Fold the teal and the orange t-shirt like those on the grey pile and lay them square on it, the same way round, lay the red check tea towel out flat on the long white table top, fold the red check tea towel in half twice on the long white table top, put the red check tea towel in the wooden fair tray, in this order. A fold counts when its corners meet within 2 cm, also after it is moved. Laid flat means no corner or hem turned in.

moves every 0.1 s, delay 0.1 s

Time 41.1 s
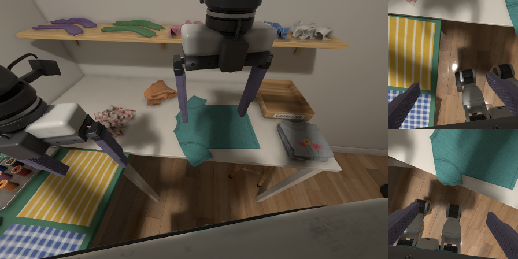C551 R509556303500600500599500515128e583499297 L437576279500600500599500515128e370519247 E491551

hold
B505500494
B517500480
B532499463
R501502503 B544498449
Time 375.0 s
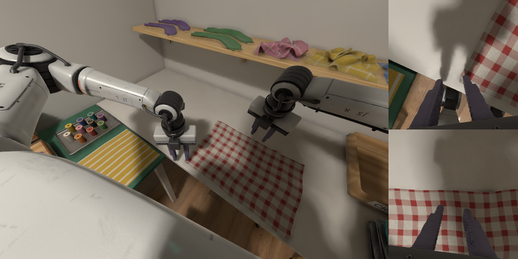C549 R561602328518596523569505427037e601531257 L484619312503600500600497496037e410532319 E524549

R497500511500495499500e492497506 L509487504501518501500
R496499510500496499500 L509486503501519501500
R497499509501496499500 L508487504500519501500
R497501508501496499500 L507489503500516502500
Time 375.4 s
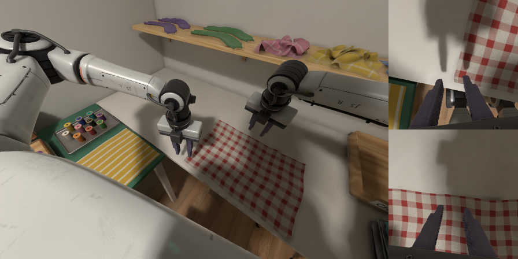C549 R560600332517595524574504433037e597529260 L488612313502600500595498470037e414527320 E524549

R498501506500497499500 L506491503500513501500
R499501503 L503495502500507500500
R499500501 L501499500500502500500
hold
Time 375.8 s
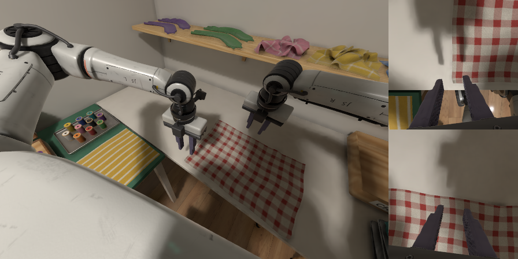C549 R559601335518595525577503436037e596529261 L490608315500600500588500453037e416525321 E524549

hold
R501500500 L500500500500500500500
B500500502
R502500499 L502500500500501500500 B500500504
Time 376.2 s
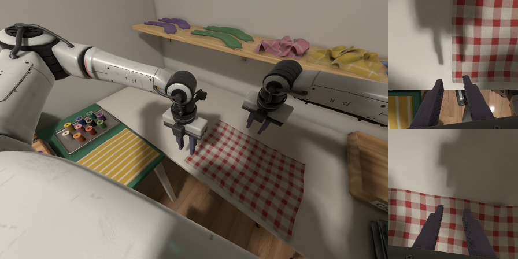C549 R559601335518595526577503436037e596529261 L490608315500600500588500452037e417525321 E524549

R503500498 L503500500 B500500507
R504500497500501500500 L503500500500501500500 B500500510
R506500497500502500500 L504500500500501500500 B500500513
R508500496500502500500 L506500500500501500500 B500500515
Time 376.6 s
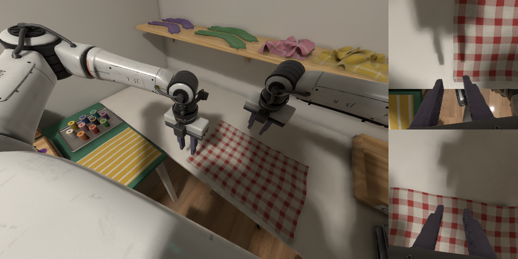C549 R560601334518595525576503435037e597529260 L491608315500600500587500451037e418525322 E524549

R510500494500502500500 L508500500500502500500 B500500517
R511500493500503500500 L510500500500503500500 B500500519
R513500492500503500500 L511500500500503500500 B500500520
R514500491500503500500 L512500499500504500500 B500500521
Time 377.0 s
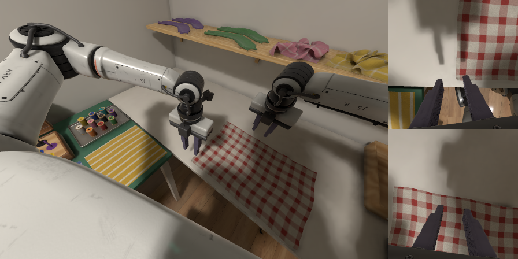C549 R565601332519595525573503432037e600529257 L495608314500600500585500448037e422525323 E524549

R516500490500504500500 L514500499500504500500 B500500522
R516500489500504500500 L515500499500504500500 B500500523
R516500489500504500500 L515501499500504500500 B500500523
R517500488500504500500 L514500498500504499500 B500500522
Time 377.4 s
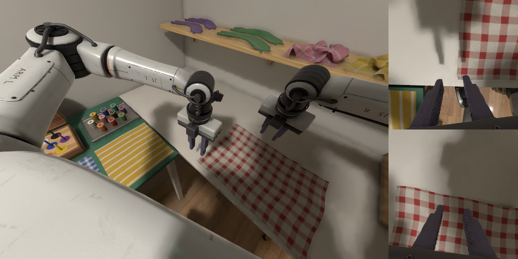C549 R572601327520595524570504428037e605529252 L501608314499600500582500443037e429525324 E524549

R517500488500505500500 L515500498500504499500 B500500521
R516500487500504500500 L515500498500504500500e516498502 B500500520
R515500487500504500500 L514500498500504500500e516496501 B500500519
R514501488499504500500 L513500497501504500500 B500500517
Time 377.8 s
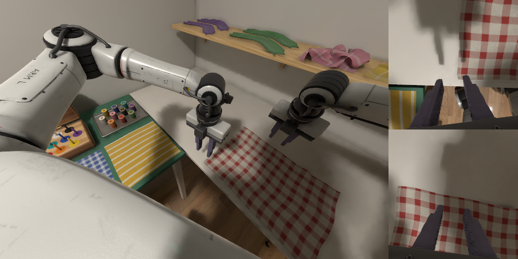C549 R579602322521595523565504424037e610529247 L508609313500600499579500438037e435527325 E524549

R513501489499504500500 L512501497500504500500 B500500515
R513499490500503500500 L512499498500503500500 B500500512
R511500490500503500500 L510500498500502500500 B500500510
R509500491 L508500498500502500500 B500500507
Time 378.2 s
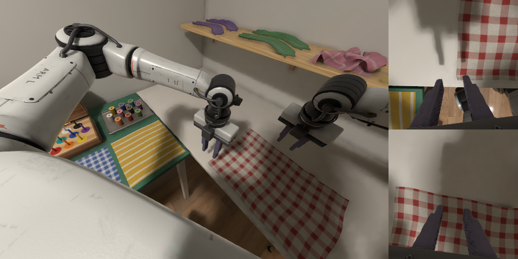C549 R585602317522595522561504421037e614529242 L513609312500600500575500434037e441526325 E524549

R507500493500502500500 L507500498500502499500 B500500504
R505500495500502500500 L506500498500502499500
R505500496 L504500499500502500500
R504500497 L503500499
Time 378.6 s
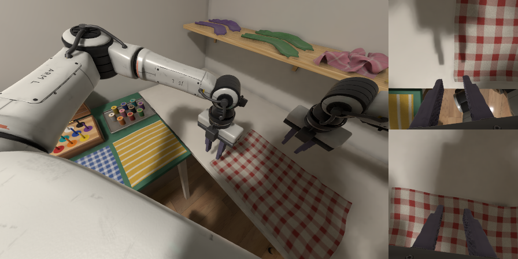C549 R587602314523595521558504419037e616529240 L516609311500600500573500432037e443526325 E524549

R502500498500501500500 L502500499
hold
hold
R496501509 L500500500500501500500
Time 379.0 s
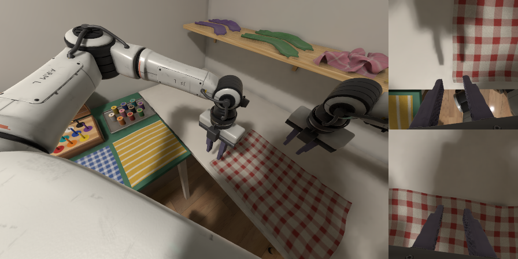C549 R588602313523595521558504418037e616529239 L516609311500600500573500431037e444526325 E524549

R492501519499500499500 L500501499500502500500
R488502525 L500502499500503500500
R487503528499499499500 L500503499499504499500
R486505531499499499500 L500503498499504499500
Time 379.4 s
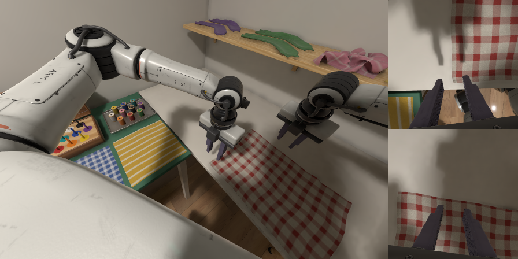C549 R585602322524595519558502418037e612529245 L516610311500600500570500429037e444526325 E524549

R485506532499500499500 L500503499500504500500
R485507532499500499500 L500504499500505500500
R486508531499499499500 L500505499499505499500
R486509529 L499505499499504499500
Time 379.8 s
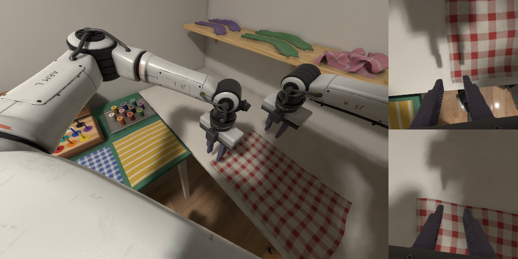C549 R578605335525595517558499419037e600531258 L516611310501600499565499424037e444528325 E524549

R486510526500500499500 L499505499500503500500
R488511523500500499500 L500506499500502500500
R489512521 L500507499
R491513517 L499507499
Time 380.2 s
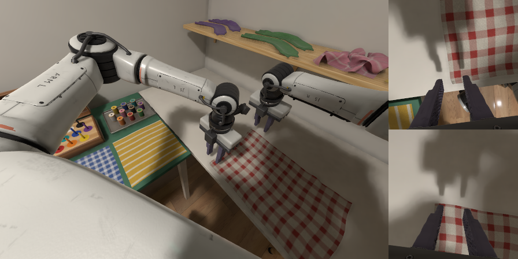C549 R573610346526595516558497419037e587535267 L516614310501600498562498422037e444529325 E524549

R492513514 L499506499
R494511512 L499505499
R495510509 L499505500
R497505505
